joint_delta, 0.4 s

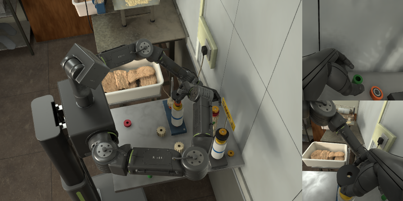R joints 93 32 -91 98 120 -50 7, 449 46 268, -46 26 -85, 49 87 0, 31, tips 13 10 105, 13 69 105, 5 38 53, -8 35 47, -18 35 43. L joints 82 23 -132 59 65 19 103, 660 64 57, 0 -81 -58, -100 0 0, 27, tips 13 -12 105, 12 -67 106, 5 -37 62, -8 -34 56, -18 -33 50. Torso joints 799. Base. Camera 91 -784 1476, 16 57 -81, 95 -32 -4

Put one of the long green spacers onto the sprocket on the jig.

R494503497501497504494485t501516498i501485498m500500500r500500500l500500500 L469485528466461495521501t500501500i500499500m500500500r500500499l500500500 T503
